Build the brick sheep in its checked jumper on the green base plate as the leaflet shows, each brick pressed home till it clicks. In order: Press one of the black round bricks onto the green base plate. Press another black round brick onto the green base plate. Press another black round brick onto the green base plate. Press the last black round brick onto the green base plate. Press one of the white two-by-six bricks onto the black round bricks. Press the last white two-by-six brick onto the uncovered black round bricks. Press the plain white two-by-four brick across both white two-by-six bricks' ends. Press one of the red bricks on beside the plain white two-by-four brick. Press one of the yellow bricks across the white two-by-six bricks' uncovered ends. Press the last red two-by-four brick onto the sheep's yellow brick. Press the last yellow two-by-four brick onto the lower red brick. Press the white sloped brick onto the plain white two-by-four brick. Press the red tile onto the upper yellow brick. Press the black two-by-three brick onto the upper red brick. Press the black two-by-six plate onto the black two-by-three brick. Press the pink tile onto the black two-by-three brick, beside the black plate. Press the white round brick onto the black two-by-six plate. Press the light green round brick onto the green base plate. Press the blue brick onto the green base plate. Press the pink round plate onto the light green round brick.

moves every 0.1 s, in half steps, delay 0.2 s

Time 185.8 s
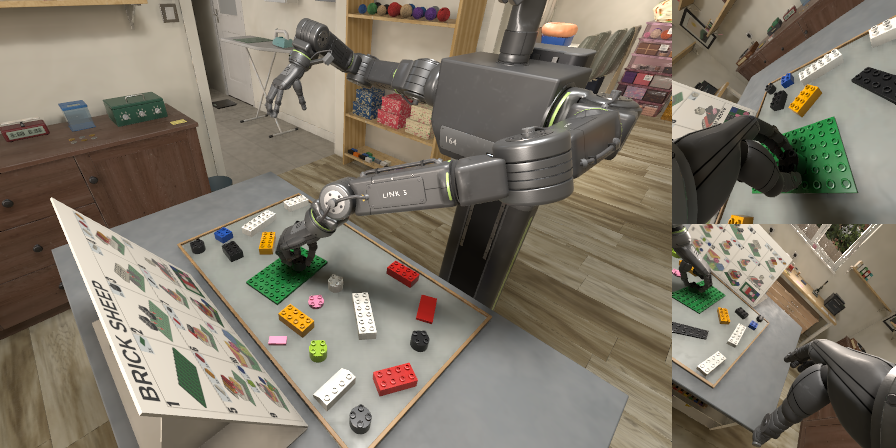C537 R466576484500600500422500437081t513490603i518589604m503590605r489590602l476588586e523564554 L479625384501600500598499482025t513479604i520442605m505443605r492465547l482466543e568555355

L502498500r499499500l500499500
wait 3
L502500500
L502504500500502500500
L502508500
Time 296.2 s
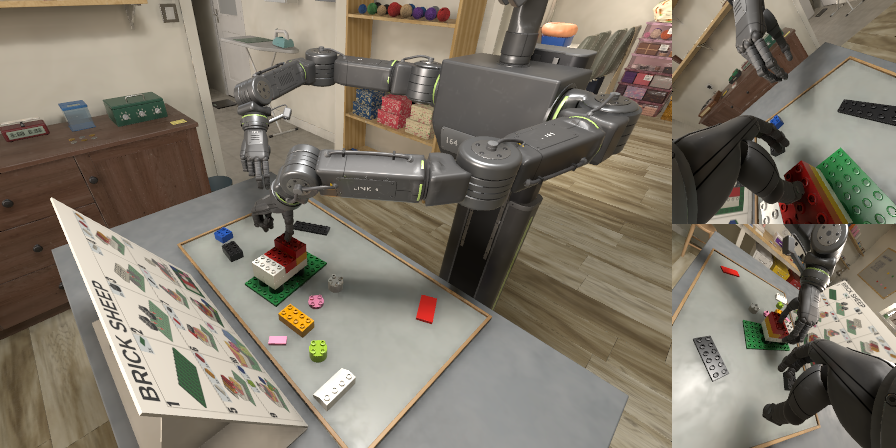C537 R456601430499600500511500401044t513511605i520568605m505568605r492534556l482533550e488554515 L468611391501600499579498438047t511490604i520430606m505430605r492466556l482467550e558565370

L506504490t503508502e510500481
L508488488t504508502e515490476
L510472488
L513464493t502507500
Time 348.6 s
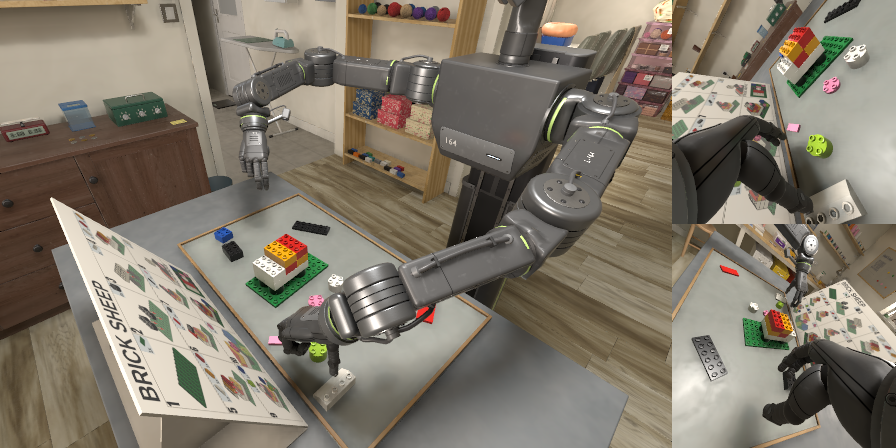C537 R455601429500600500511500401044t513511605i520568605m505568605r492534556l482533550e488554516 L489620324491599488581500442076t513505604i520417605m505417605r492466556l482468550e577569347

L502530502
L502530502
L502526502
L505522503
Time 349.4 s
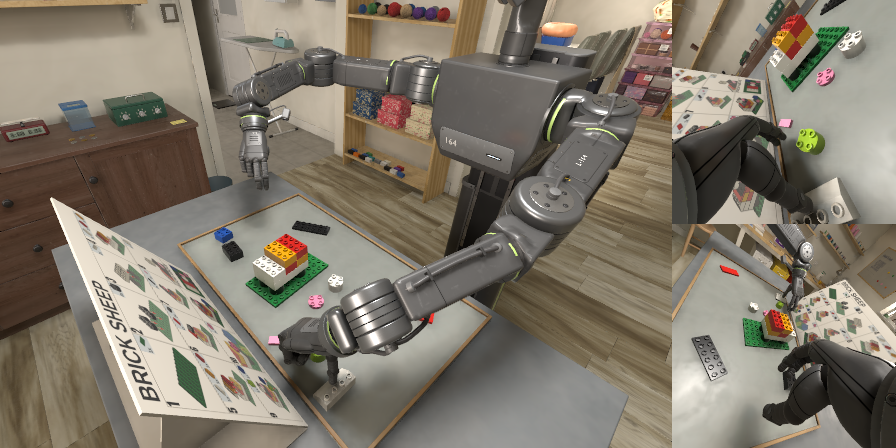C537 R455601429500600500511500401044t513511605i520568605m505568605r492534556l482533550e488554516 L490627326491599487581500442076t512505604i520417605m505417605r492466556l482468550e577573348

L528500559
L528498561
L528498561
L528498561
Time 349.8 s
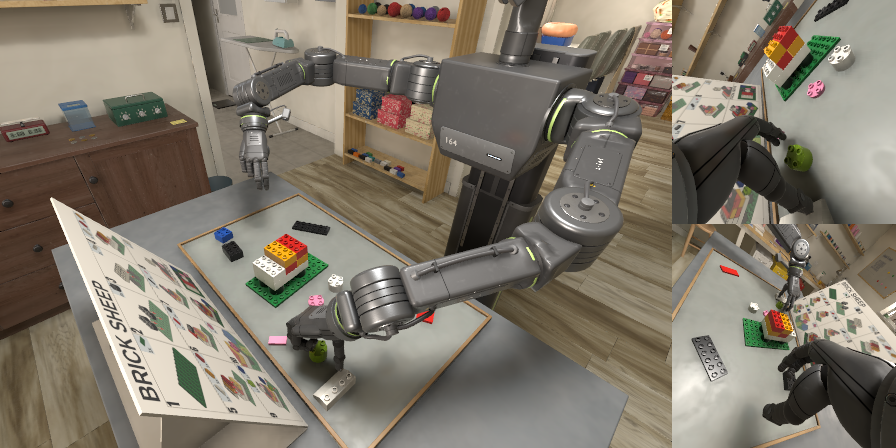C537 R455601429500600500511500401044t513511605i520568605m505568605r492534556l482533550e488554516 L492627333491599487581500442076t513505604i520417605m505417605r492466556l482468550e586572341

L528500561
L528500559
L526498560e522490487
L528498559e518488488
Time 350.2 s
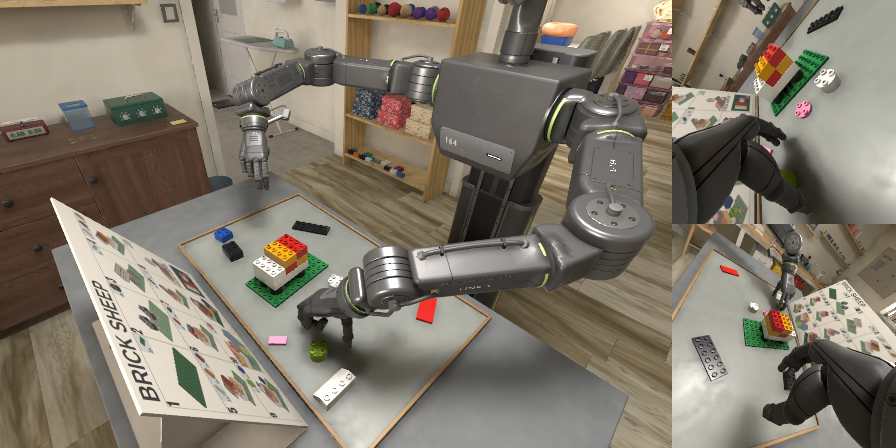C537 R455601429500600500511500401044t513511605i520568605m505568605r492534556l482533550e488554516 L496627343491599487582500442076t513505604i520417605m505417605r492466556l482468550e591572338

L525498556
L524498550
L516494535
L511488520
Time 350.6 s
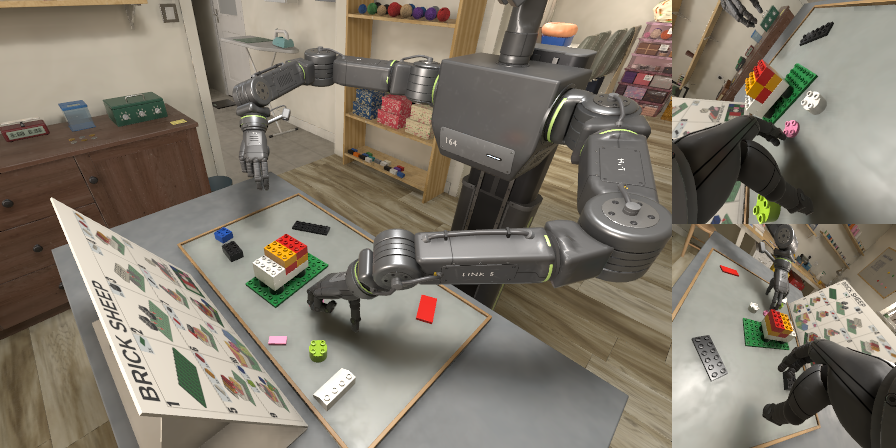C537 R455601429500600500511500401044t513511605i520568605m505568605r492534556l482533550e488554516 L500627352491599487581500442076t513505604i520417605m505417605r492466556l482468550e594570336

L506478507
L504470501
L502462500
L502460502
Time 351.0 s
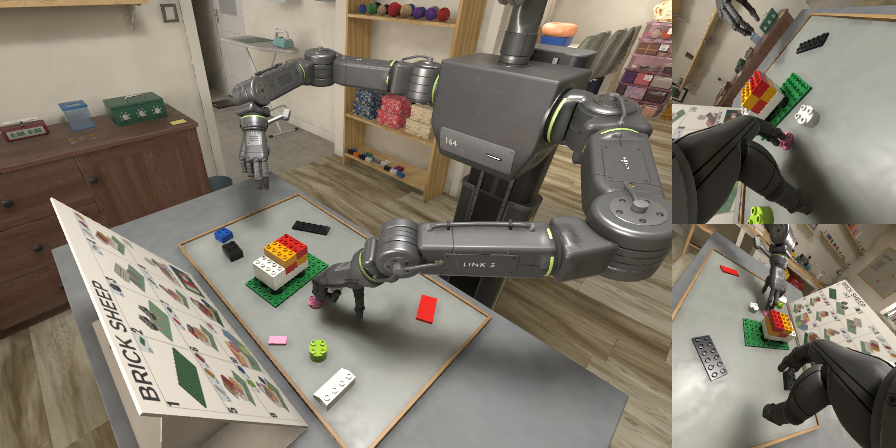C537 R455601429500600500511500401044t513511605i520568605m505568605r492534556l482533550e488554516 L501626355491599487581500442076t513505604i520417605m505417605r492466556l482468550e595569336

L502468502
hold
hold
hold
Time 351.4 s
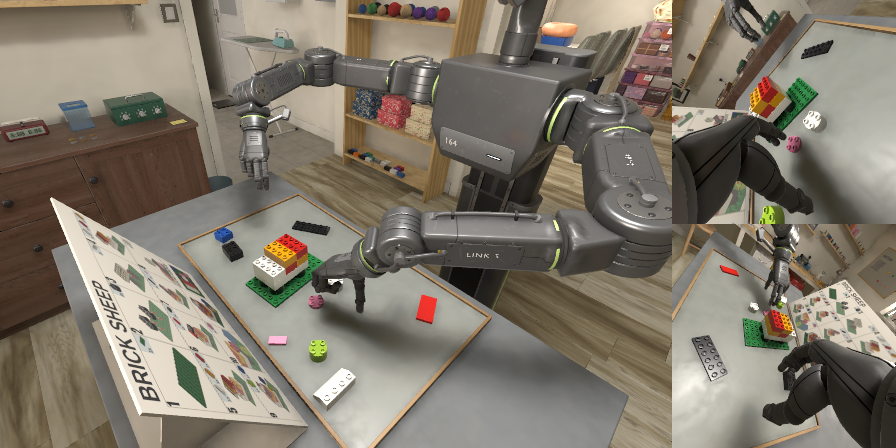C537 R455601429500600500511500401044t513511605i520568605m505568605r492534556l482533550e488554516 L501620355491599488581500442076t513505604i520417605m505417605r492466556l482468550e596566335

hold
hold
hold
L502500500
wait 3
L501498485502486500500
L500496473504472499500
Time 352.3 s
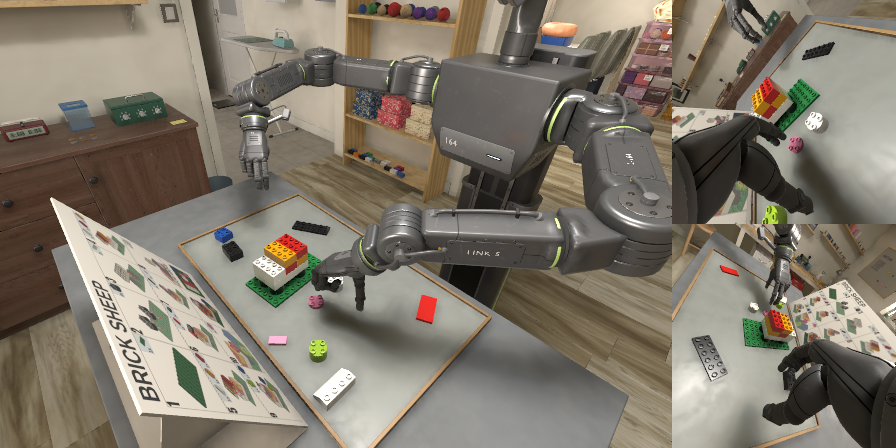C537 R455601429500600500511500401044t513511605i520568605m505568605r492534556l482533550e488554516 L501620355491599488581500442076t513505604i520417605m505417605r492466556l482468550e595566335

L500496461503458497500e505484497
L501496457503452497500e507484496
L500496453504450499500e505484497
L502496452504450499500e505488497
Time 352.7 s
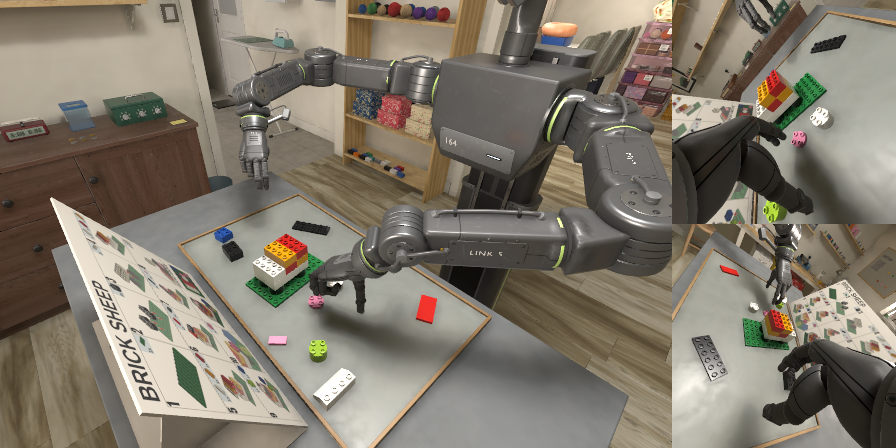C537 R455601429500600500511500401044t513511605i520568605m505568605r492534556l482533550e488554516 L501620351494599488589500454076t513505604i520417605m505417605r492466556l482468550e596565335

L500494453504450499500e500484498
L500496453504450499500
L500496453506450501500
L500496453506452501500
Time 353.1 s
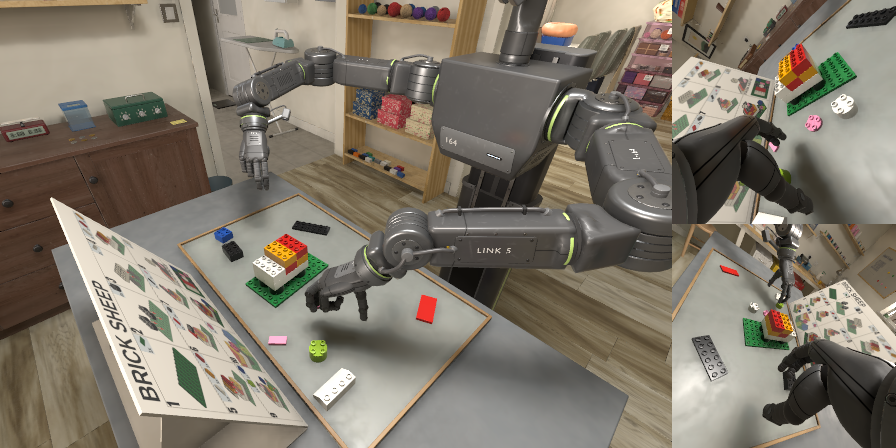C537 R455602429500600500511500401044t513511605i520568605m505568605r492534556l482533550e488554516 L500619343499599490599500483076t513505604i520417605m505417605r492466556l482468550e597562334

L502496452504452501500
L502496452504452501500
L502494452504450501500
L500494453504450501500
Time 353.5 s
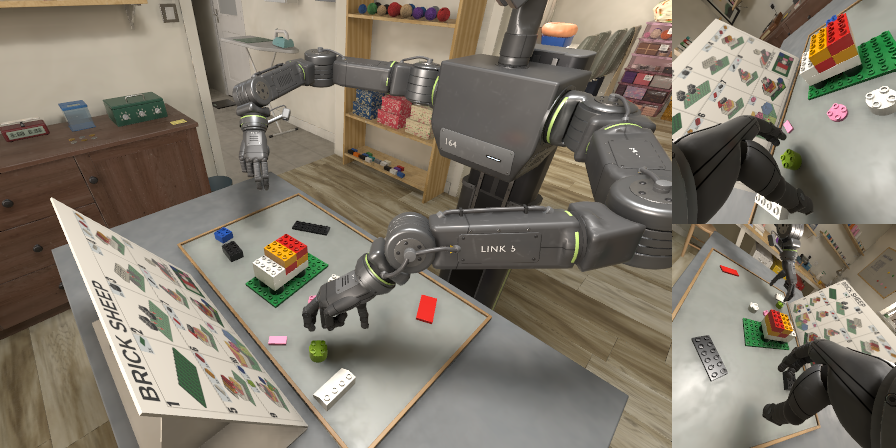C537 R455601429500600500511500401044t513511605i520568605m505568605r492534556l482533550e488554516 L500619335501600493600500509076t513505604i520417605m505417605r492466556l482468550e597562334

L500496455504450501500
L500498453504450501500
L502498452505450503500
L502500452503450503500e483498508
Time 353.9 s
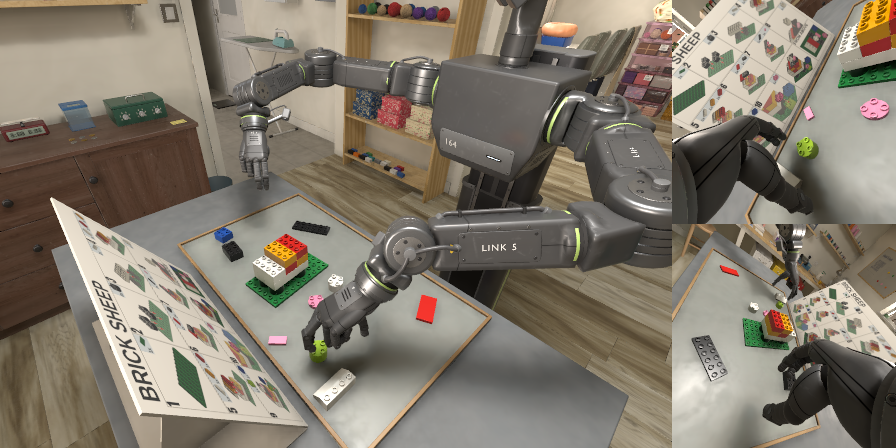C537 R455601429500600500511500401044t513511605i520568605m505568605r492534556l482533550e488554516 L500619328502600496594500535076t513505604i520417605m505417605r492466556l482468550e596562334

L502502454503450503500
L502504454503452503500
L503510458503458503500
L502516465503466503500
